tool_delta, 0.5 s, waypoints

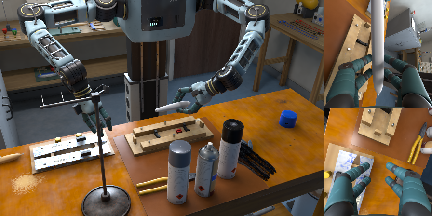R -197 699 936, 35 93 -10, 61 -31 -73, 34, tips 19 -25 132, 19 25 132, -19 25 131, -19 -25 131. L 82 679 1064, -74 64 19, -42 -67 62, 20, tips 19 18 131, 19 -18 131, -19 -18 131, -19 19 131. Base. Camera 824, 1 55 84, 100 -2 0

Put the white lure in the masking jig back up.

R447467523526476532499t500500500i500500500m500501500r500500500 L493481517533469521485t500491497i500517493m500517493r500484494 B500500500
